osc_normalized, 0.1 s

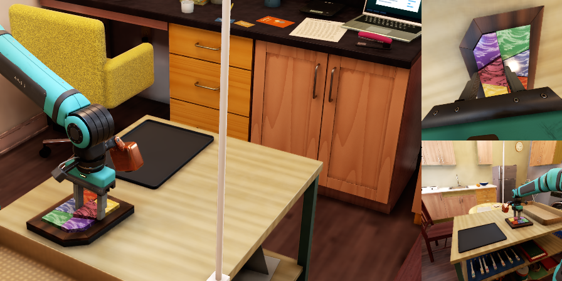R 581 85 866, -9 -2 -100, -96 -28 9, 54. Camera 1722 -615 1741, -64 61 -46, 68 73 2

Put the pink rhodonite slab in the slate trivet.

[-0.005, -0.002, -0.007, 0.000, 0.000, 0.000, 0.07]
